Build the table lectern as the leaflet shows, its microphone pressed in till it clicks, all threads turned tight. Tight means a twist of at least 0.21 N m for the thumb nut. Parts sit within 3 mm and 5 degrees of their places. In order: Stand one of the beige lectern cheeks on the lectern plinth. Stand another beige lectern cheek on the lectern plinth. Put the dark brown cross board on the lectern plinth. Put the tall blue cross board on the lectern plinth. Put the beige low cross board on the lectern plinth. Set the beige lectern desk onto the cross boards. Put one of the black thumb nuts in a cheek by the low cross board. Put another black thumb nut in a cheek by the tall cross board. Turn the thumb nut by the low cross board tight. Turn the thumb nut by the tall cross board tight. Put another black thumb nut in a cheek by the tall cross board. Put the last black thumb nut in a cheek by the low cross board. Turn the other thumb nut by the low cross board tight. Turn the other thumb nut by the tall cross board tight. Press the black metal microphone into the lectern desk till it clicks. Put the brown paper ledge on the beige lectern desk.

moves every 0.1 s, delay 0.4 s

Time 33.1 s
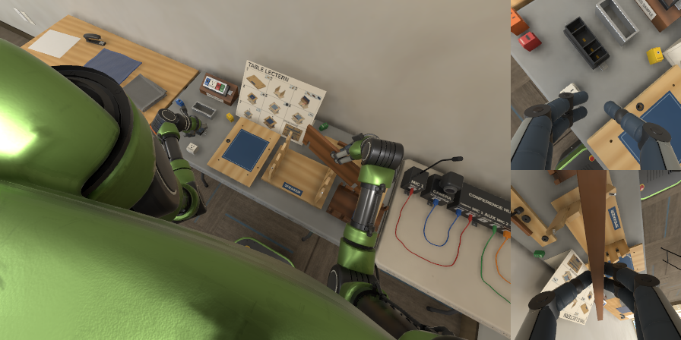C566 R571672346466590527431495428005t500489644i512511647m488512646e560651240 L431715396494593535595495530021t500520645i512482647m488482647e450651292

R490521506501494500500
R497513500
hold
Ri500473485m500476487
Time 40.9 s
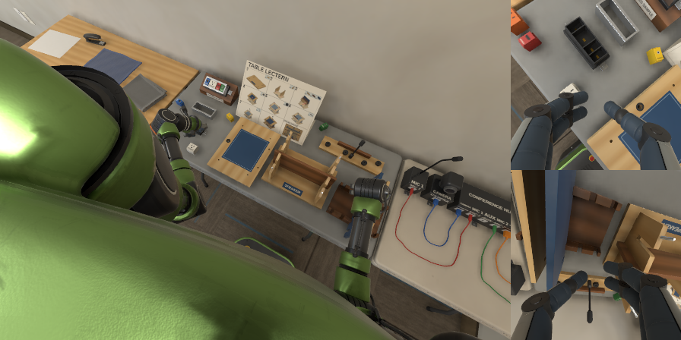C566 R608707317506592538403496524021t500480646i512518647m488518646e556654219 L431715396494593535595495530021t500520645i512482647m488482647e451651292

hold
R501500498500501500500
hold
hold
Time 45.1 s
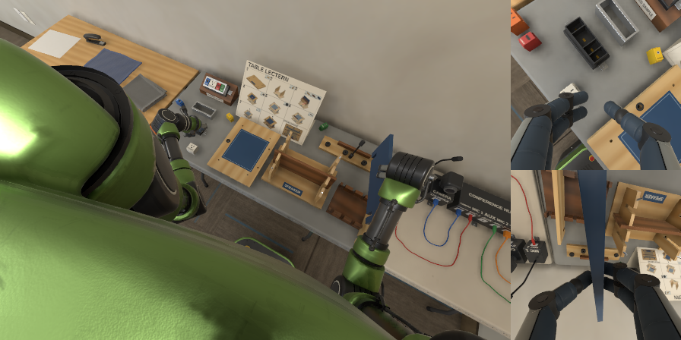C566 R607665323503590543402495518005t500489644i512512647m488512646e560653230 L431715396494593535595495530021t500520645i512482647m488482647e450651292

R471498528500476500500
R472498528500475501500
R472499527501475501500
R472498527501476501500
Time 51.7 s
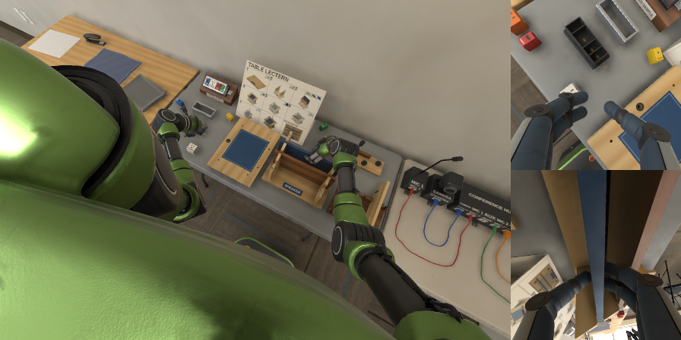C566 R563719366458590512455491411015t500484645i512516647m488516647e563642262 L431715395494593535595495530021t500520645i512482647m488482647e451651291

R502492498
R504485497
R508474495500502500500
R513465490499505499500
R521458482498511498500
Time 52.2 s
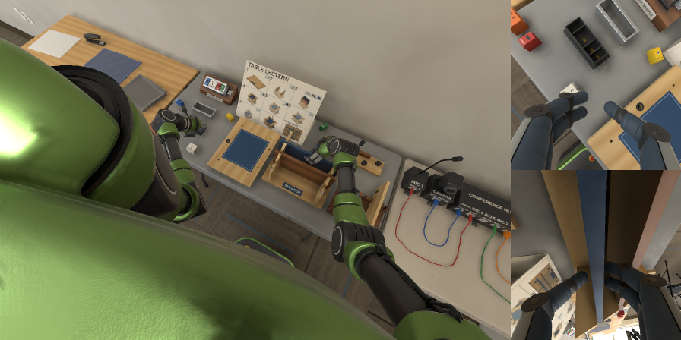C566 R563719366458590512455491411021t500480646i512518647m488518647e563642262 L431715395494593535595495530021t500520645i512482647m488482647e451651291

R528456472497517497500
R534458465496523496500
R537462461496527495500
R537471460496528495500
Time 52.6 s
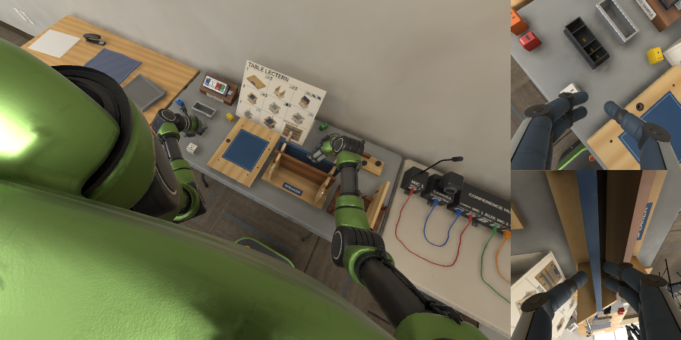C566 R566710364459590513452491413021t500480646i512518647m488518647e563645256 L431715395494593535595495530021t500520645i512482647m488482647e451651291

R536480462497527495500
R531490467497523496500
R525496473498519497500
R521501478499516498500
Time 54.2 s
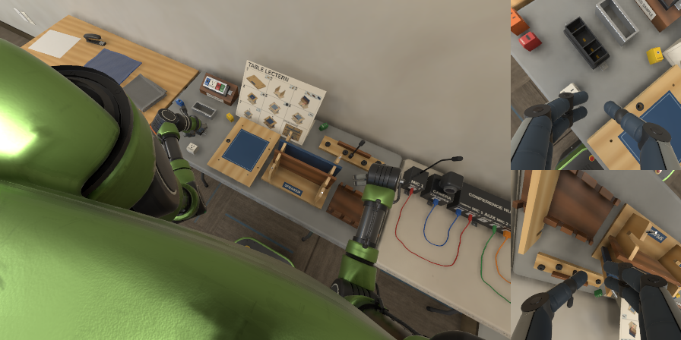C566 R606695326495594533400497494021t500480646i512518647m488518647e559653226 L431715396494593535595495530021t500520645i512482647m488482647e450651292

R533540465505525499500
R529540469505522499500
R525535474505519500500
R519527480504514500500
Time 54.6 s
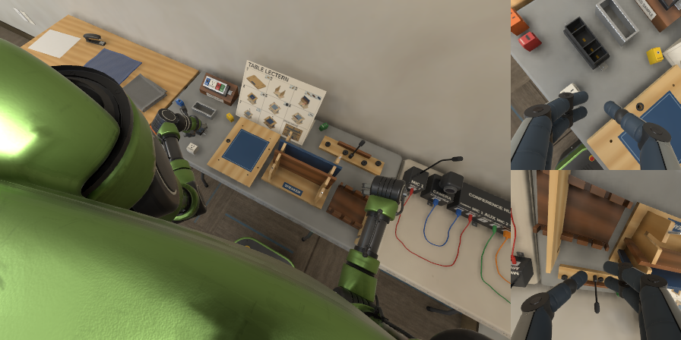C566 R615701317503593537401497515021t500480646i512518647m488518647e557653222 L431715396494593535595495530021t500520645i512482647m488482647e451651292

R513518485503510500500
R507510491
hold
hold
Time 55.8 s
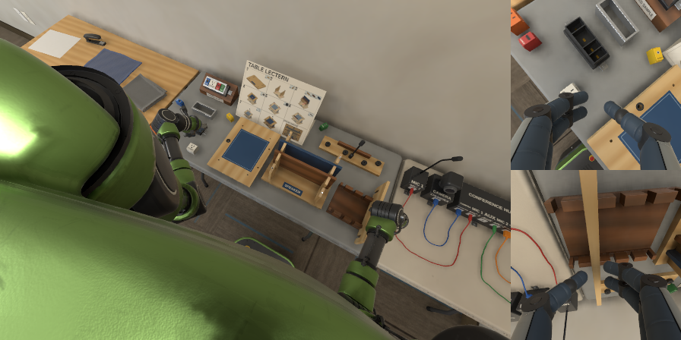C566 R629723303517590541413495549021t500480646i512518647m488518647e557654220 L431715396494593535595495530021t500520645i512482647m488482647e451651292

R500504500
hold
hold
Rt500505500i500495500m500496500
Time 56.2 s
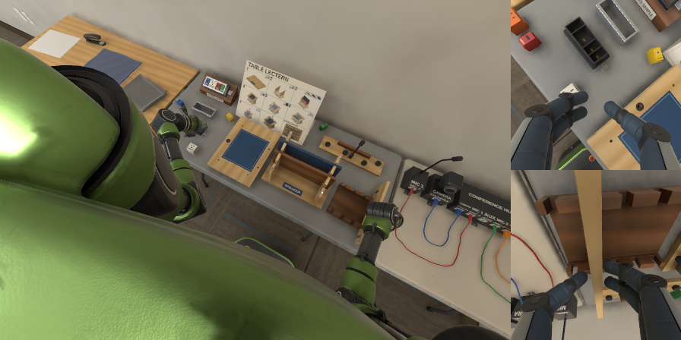C566 R630729305518590540413496549021t500480646i512518647m488518647e558653222 L431715396494593535595495530021t500520645i512482647m488482647e450651292

Rm500495500
Rt500505500i500495500m500495500
Rt500506500i500494500m500495500
Rt500501500i500499500m500499500
Rt500511495i500491496m500492497
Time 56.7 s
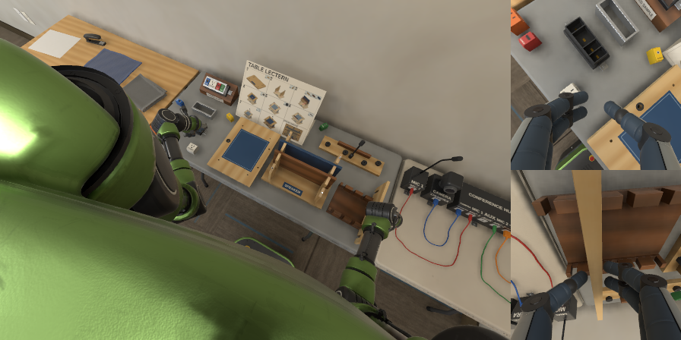C566 R630730305518590540413496549017t500483646i512516647m488517647e558653222 L431715396494593535595495530021t500520645i512482647m488482647e450651292

Rt500523486i500481490m500482491
Rt500530481i500476487m500476487
R501498499i500476487m500476487
R501491499t500531479i500473485m500473485
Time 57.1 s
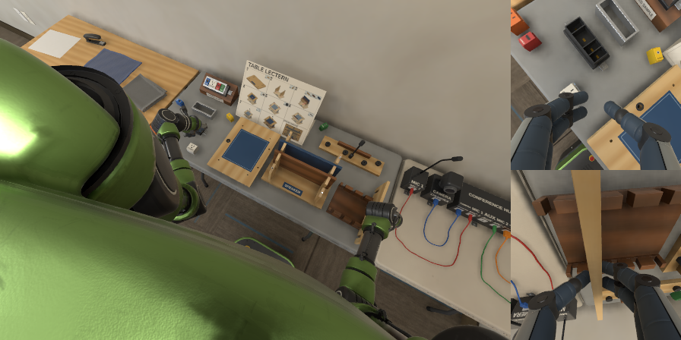C566 R630730305518590540413496549008t500487646i512512647m488513647e558653222 L431715396494593535595495530021t500520645i512482647m488482647e450651292

R501482499i500472485
R500469499t500532479
R500457499
R500443499
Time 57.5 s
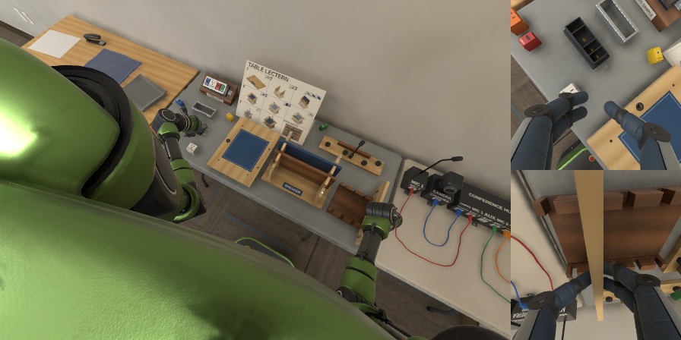C566 R630729305518590540413495549005t500489644i512512646m488512646e558653222 L431714396494593535595495530021t500520645i512482647m488482647e450651292

R500435499
R499431499
R499430500
R498430500500499500500
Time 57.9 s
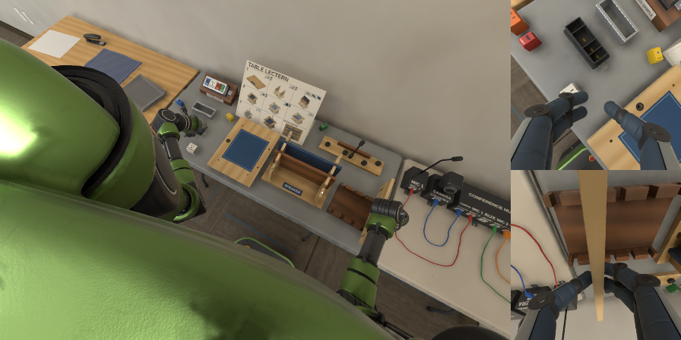C566 R630716305518590540413496549005t500489644i512512646m488512646e557654220 L431714396494593535595495530021t500520645i512482647m488482647e450651292

R496433501499498500500
R490445504499494500500
R482459508500489500500
R473475513500484500500
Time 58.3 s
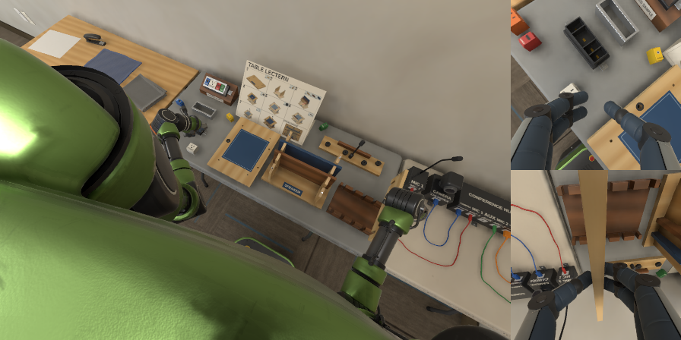C566 R630692305518590540413496549005t500489644i512512646m488512646e557654220 L431715396494593535595495530021t500520645i512482647m488482647e450651292

R467487516500480500500
R462495518500477500500
R461498519501476500500t500531480i500471484m500472485
R460499519501476500500
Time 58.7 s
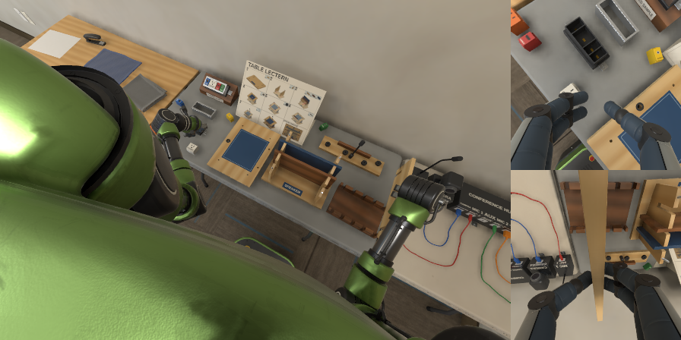C566 R624676307514590541408496539005t500489644i512512646m488512646e557653222 L431715396494593535595495530021t500520645i512482647m488482647e450651292

R460500519501476501500
R460499519500476501500
R460499520500476500500
R460498520501475500500
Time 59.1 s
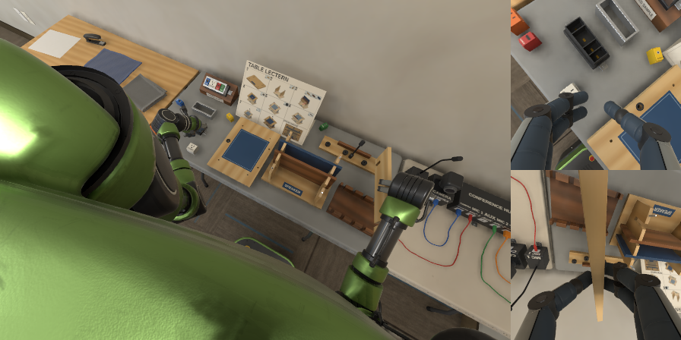C566 R611675315502590543401497512005t500489644i512512646m488512646e556654219 L431715396494593535595495530021t500520645i512482647m488482647e450651292

R459499520501475500500
R460498519501475501500
R460499520500476501500
R460499520500476500500
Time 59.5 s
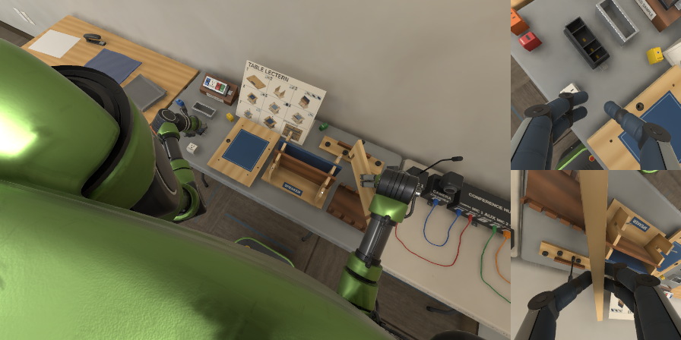C566 R596676322490590542401496483005t500489644i512512646m488512646e556654219 L431715396494593535595495530021t500520645i512482647m488482647e450651292

R459499520500476500500
R459498520501476500500
R459499519500476501500
R460500520500476501500
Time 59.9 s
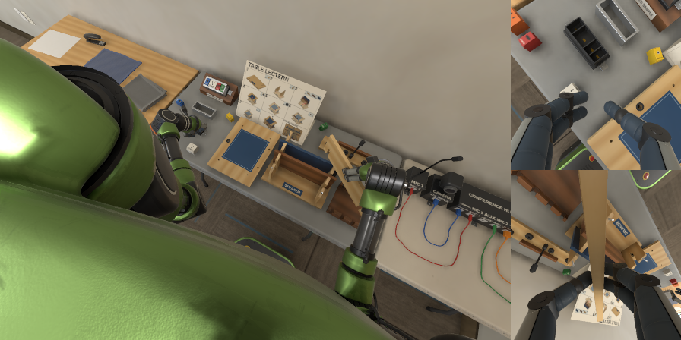C566 R582676329478590537411496455005t500489644i512512646m488512646e556653222 L431715396494593535595495530021t500520645i512482647m488482647e451651292

R460504520500475501500
R461512520501476501500
R463521518501478501500
R471531514501483500500
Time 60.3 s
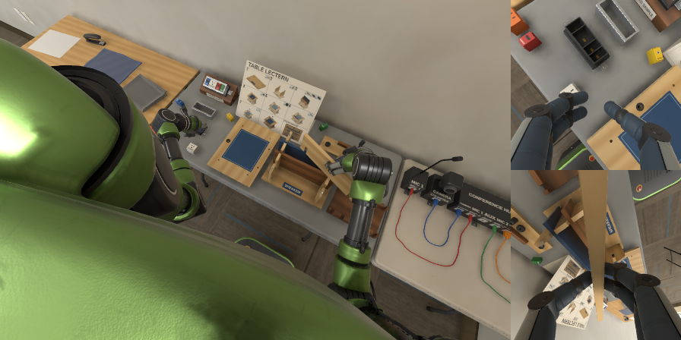C566 R567676336468590528427496431005t500489644i512512646m488512646e557653228 L431715396494593535595495530021t500520645i512482647m488482647e451651292

R480537509501488500500m500472484
R489535504500493500500
R495527501
R499515499
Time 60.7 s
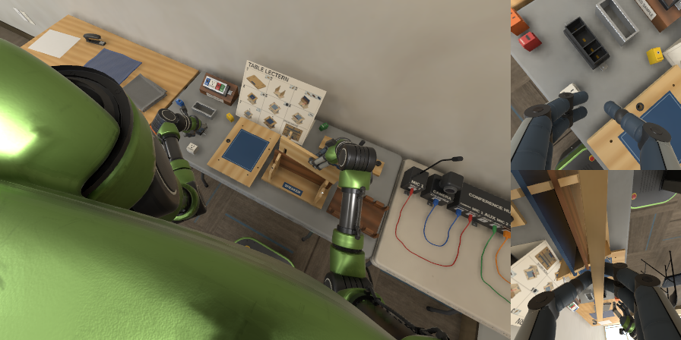C566 R554682343461590519448496414005t500489644i512512646m488512646e557652234 L431715396494593535595495530021t500520645i512482647m488482647e451651291

hold
R501501498501500500500
hold
hold
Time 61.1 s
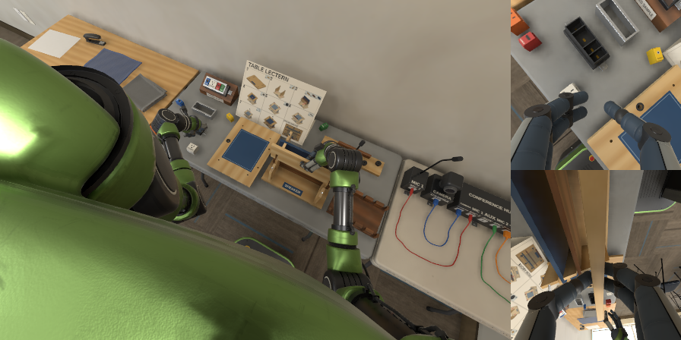C566 R551693345460590516454495411005t500489644i512512646m488512646e557652234 L431715396494593535595495530021t500520645i512482647m488482647e451651291

R501505499t500530481i500471483
R501512499499500501500
R501520499498499501500
R501524499498499502500
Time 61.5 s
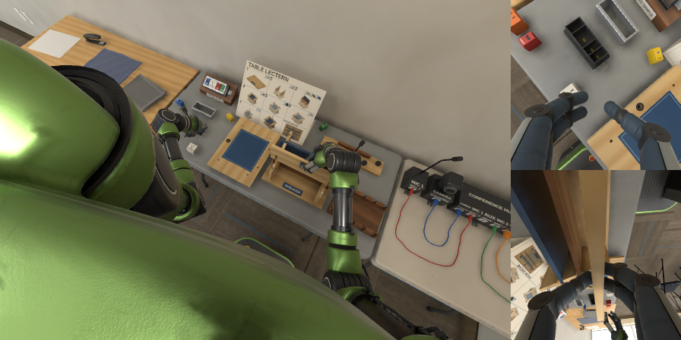C566 R551694344460590517454496411005t500489644i512512646m488512646e557652234 L431715396494593535595495530021t500520645i512482647m488482647e451651292

R501527499498499502500
R501527498498500502500
R500523498
R500518498499500500500
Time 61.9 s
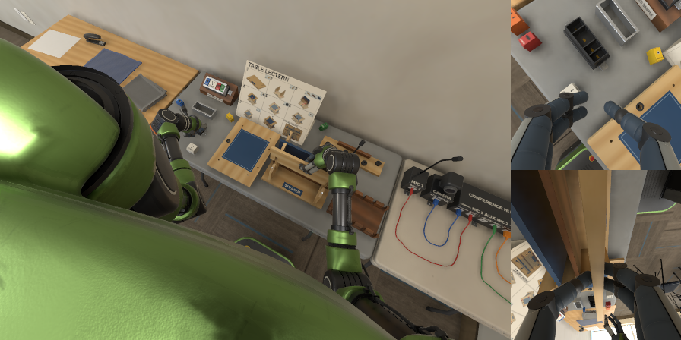C566 R551700345459590515455494411005t500489644i512511646m488512646e557652235 L431715396494593535595495530021t500520645i512482647m488482647e451651292

R501512500
R502508500
R502506501
R501506500
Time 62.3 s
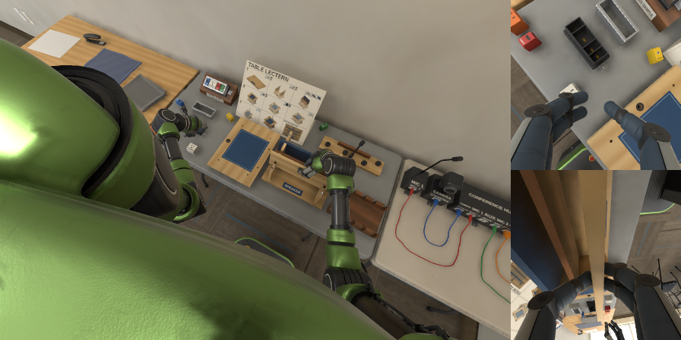C566 R551709344457589513455491411005t500489644i512511646m488512646e557652236 L431715396494593535595495530021t500520645i512482647m488482647e451651292

R500506499
R500506498
R500504498
R500502498
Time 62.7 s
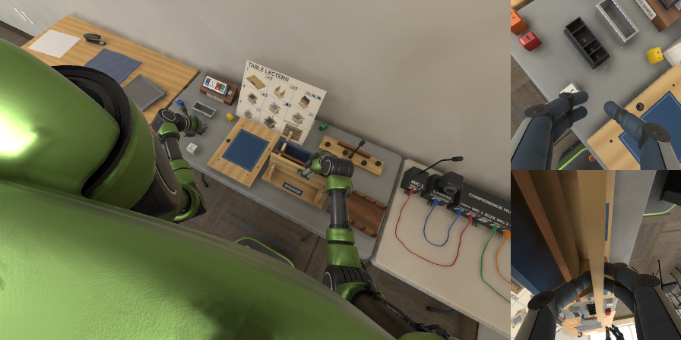C566 R551712345457590512455491411005t500489644i512512646m488512646e557651237 L431715396494593535595495530021t500520645i512482647m488482647e451651292

hold
Rt500530482m500471483
hold
hold
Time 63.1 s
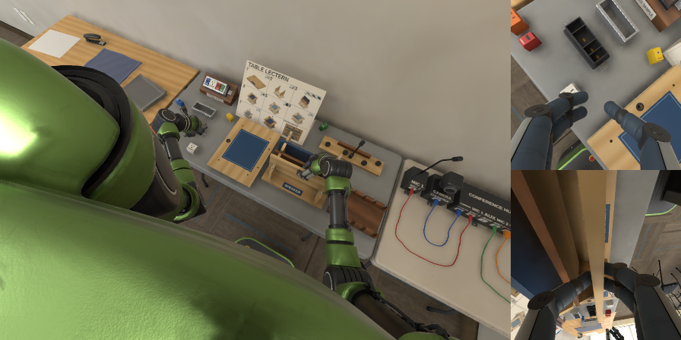C566 R551714345457590512455491411005t500489644i512511646m488512646e557652237 L431715396494593535595495530021t500520645i512482647m488482647e451651292

R500503499
R500508498
R500511498501500500500
R500512498502500500500
R500510498504502498500
R500508498506504497500
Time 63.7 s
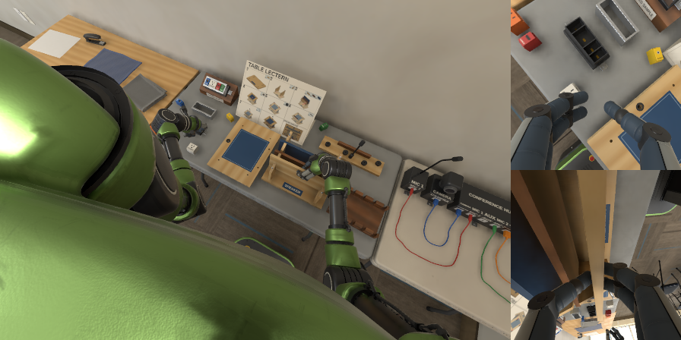C566 R551715345458590512455491411005t500489644i512511646m488511646e557651237 L431715396494593535595495530021t500520645i512482647m488482647e451651292

R500508497509506495500
R500510497512507493500
R500511497513507493500
R499510497513506493500
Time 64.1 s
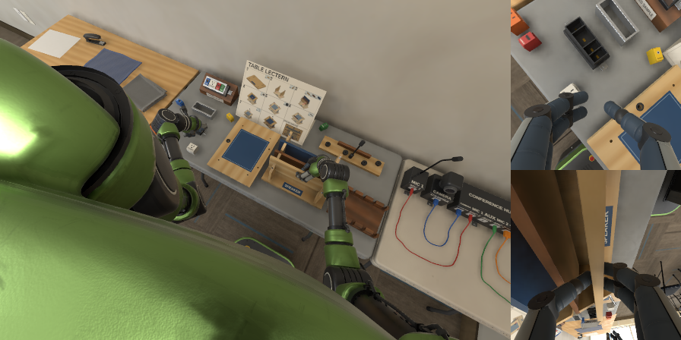C566 R551719344459590515454494411005t500489644i512511646m488512646e557652235 L431715396494593535595495530021t500520645i512482647m488482647e451651291

R500509498511505494500
R499509498508504496500t500532480i500473485m500473485
R500510499505503498500
R500511499
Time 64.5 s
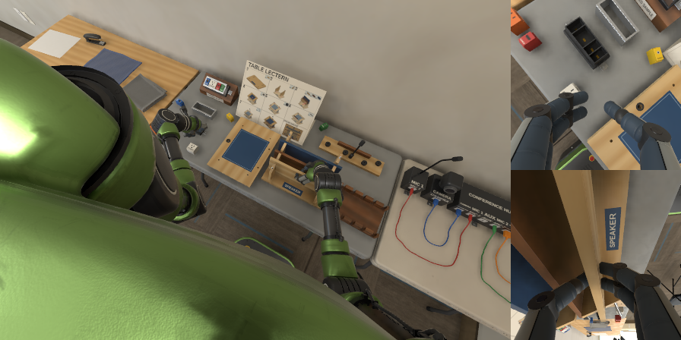C566 R551723344467590530447509415005t500488645i512510645m488511645e556653228 L431715396494593535595495530021t500520645i512482647m488482647e451651292

R501508499
R501504499
hold
hold
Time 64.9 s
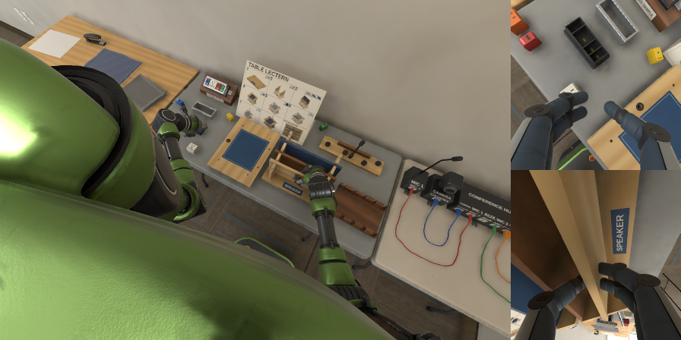C566 R551726344472588539445518419005t500487645i512510645m488510644e555653226 L431715396494593535595495530021t500520645i512482647m488482647e451651292

R501500499t500526485i500480490m500480490
Rt500509496i500493497m500493497
Rt500499500i500501500m500501500
Rt500498500i500502500m500502500
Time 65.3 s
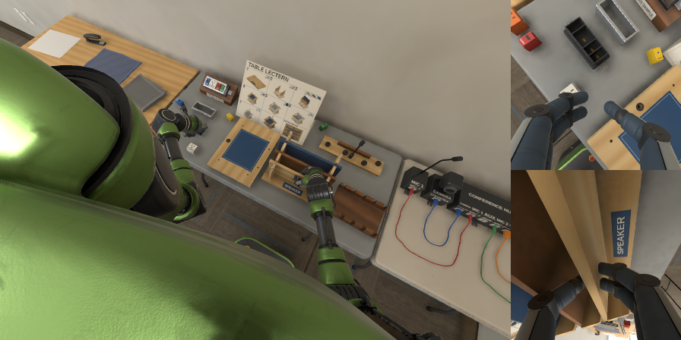C566 R551728344472588539444519419005t500487645i512510644m488510644e555653227 L431715396494593535595495530021t500520645i512482647m488482647e451651292

Rt500498499i500503500m500503500
Rt500497499i500504500m500504500
Rt500493500i500508501m500508501
Rt500494501m500507502
hold
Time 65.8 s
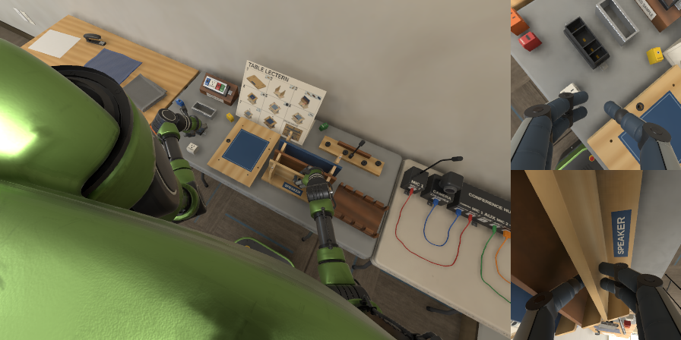C566 R551728344473588539444519419011t500484645i512513645m488513645e555653227 L431715396494593535595495530021t500520645i512482647m488482647e451651292

Ri500502501
R501498499i500501501
R501493498
R502486496
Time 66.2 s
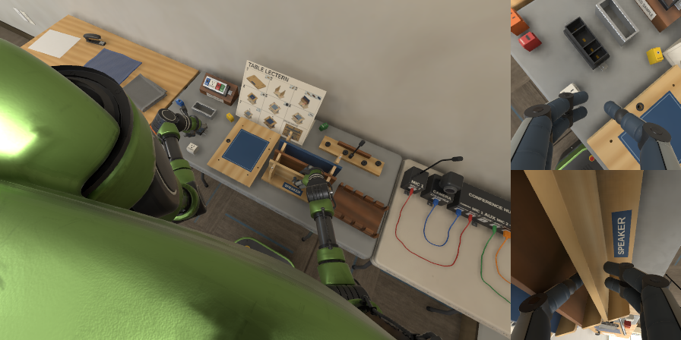C566 R551728344473588539444519419025t500478646i512520646m488520646e555653227 L431715396494593535595495530021t500520645i512482647m488482647e451651292

R504475494
R505466493
R504459494
R502459495
R501465497
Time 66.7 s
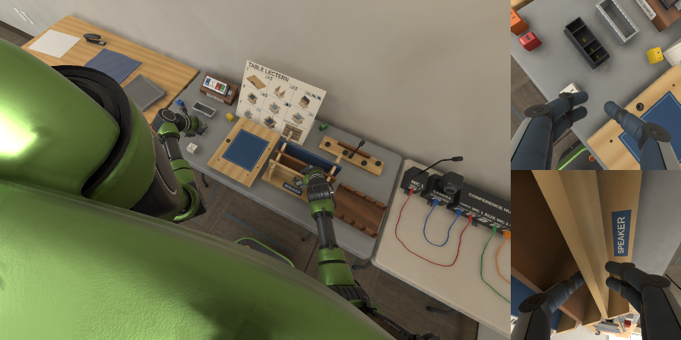C566 R551725344473588539444519419025t500478646i512521646m488520646e555653224 L431715396494593535595495530021t500520645i512482647m488482647e451651292

R500475498
R500486499
hold
hold
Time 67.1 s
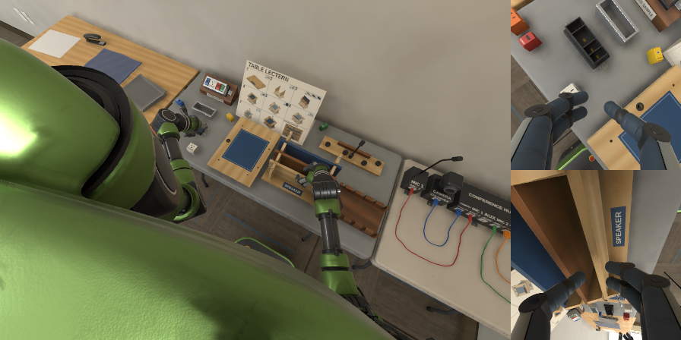C566 R552712342473588540444519419025t500478646i512521646m488520646e555654220 L431715396494593535595495530021t500520645i512482647m488482647e451651292

hold
B500499500
B502493500
B505480500
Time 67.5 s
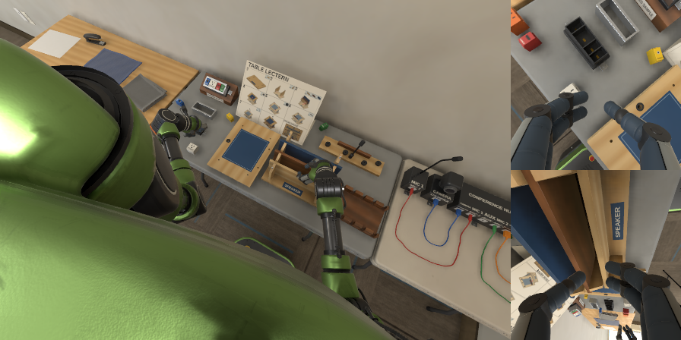C566 R552707342473588539444519419025t500478646i512521646m488520646e555654220 L431715396494593535595495530021t500520645i512482647m488482647e451651292

B509466501
R506500497 B512454502
B514446502
B514441501
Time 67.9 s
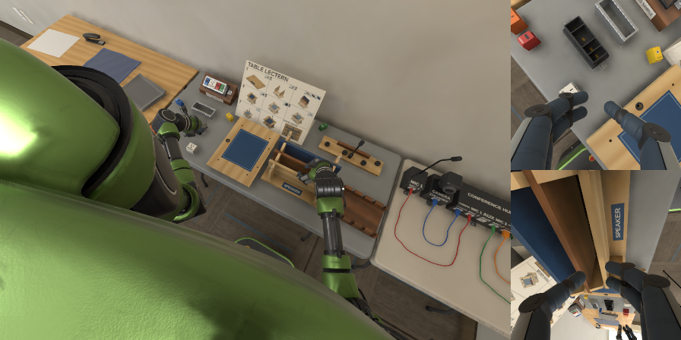C566 R554707342473588539444519419025t500478646i512521646m488520646e558654219 L433715395495593535595494530021t500520645i512482647m488482647e453651291

B514442501
B513447502
B512455502
B509466501
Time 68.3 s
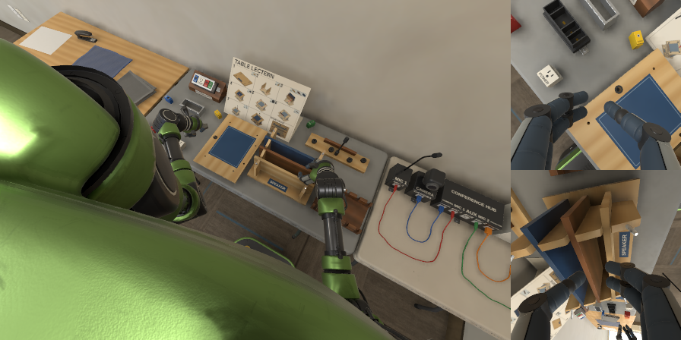C566 R553707342473588539444519419025t500478646i512521646m488520646e555654219 L432714396494593535595495530021t500520645i512482647m488482647e451651291

R497499500500500499500 B505479500
hold
hold
hold
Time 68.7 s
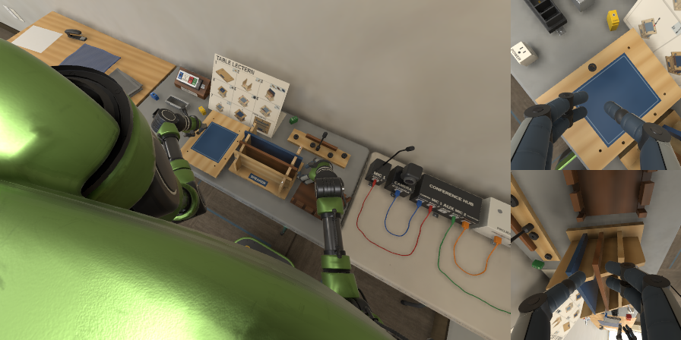C566 R551707342472588540444519419025t500478646i512521646m488520646e553654220 L430714396494593535595495530021t500520645i512482647m488482647e449651292

hold
hold
hold
hold
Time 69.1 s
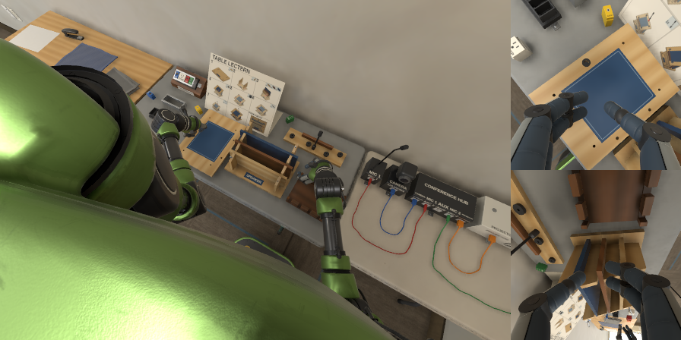C566 R552707342473588539444519419025t500478646i512521646m488520646e555654219 L431715396494593535595494530021t500520645i512482647m488482647e451651292

hold
hold
hold
hold
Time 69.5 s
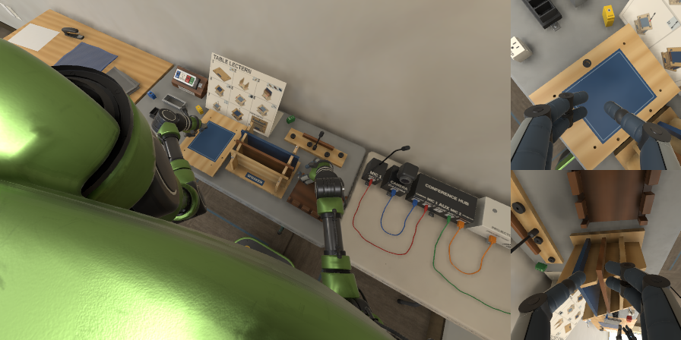C566 R552707342473588539444519419025t500478646i512521646m488520646e555654219 L431714396494593535595495530021t500520645i512482647m488482647e450651292

hold
R506498497501505503500 L500501494502505502500t500502500i500498500m500498500
R511496495501510506500 L498505489503512504500
R519493491502519511500 L496511481505522507500t500502500i500498500m500498500
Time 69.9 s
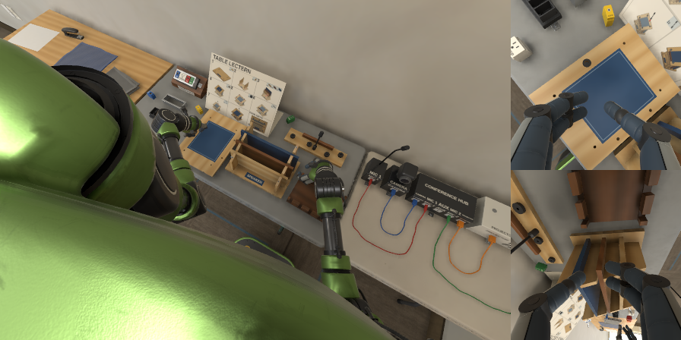C566 R553707342473588539444519419025t500478646i512521646m488520646e555654219 L431715396494593535595495530021t500520645i512482647m488482647e451651292

R526491489503526516500 L494515475507531509500
R534489486504534521500 L492519469510538512500i500499500m500499500
R540487485504538525500 L492520467511541513500
R540488484504538526500 L493519470510537513500
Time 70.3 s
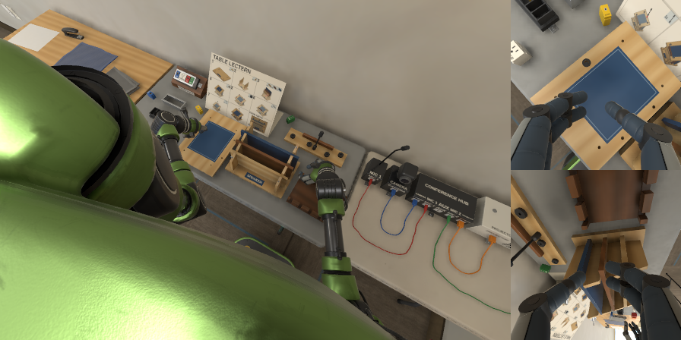C566 R555706341472586543435516426025t500478646i512521646m488520646e555654217 L430716393495592539598498518024t500521645i512480647m488480647e451651290

R537489486504534525500 L495515475509531512500
R529491488503527521500 L495512480508525511500
R523492491503521518500 L496511481507523510500
R521493491503519517500 L494514478509525512500
